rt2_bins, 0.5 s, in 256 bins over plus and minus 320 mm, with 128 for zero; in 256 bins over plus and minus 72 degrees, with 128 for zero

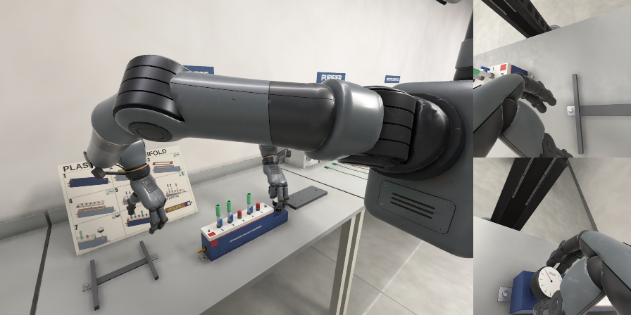R 480 49 88, 1 2 -100, -94 33 0, 53, tips 17 12 123, 27 81 125, 6 82 125, -13 40 67. L 527 516 133, 37 23 -90, 67 60 44, 72, tips 17 -2 124, 28 -91 125, 6 -91 125, -13 -41 67. Base. Camera -87 522 491, 84 -44 -30, -47 -88 -2

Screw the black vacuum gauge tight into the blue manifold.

0 128 128 129 128 129 198 115 128 128 128 128 128 128 128 128 128 128 128 128 128 128 128 128 128 128 63 128 128 128 128 128 128 128 128 128 128 128 128 128 128 128
